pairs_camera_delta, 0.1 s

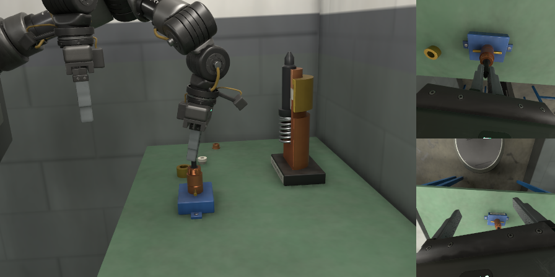R -237 -57 743, 5 96 28, -32 -25 91, 110. L -35 35 863, -16 94 30, -13 29 -95, 10. Base. Camera 1246, -5 -96 -28

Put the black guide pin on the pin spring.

R: position x=+0 y=+0 z=+0 | L: position x=+1 y=+9 z=+3 rotation rx=+0.0 ry=+0.1 rz=+0.0 grip=-10 | base forward=+0 left=+0 turn_left=+0.0
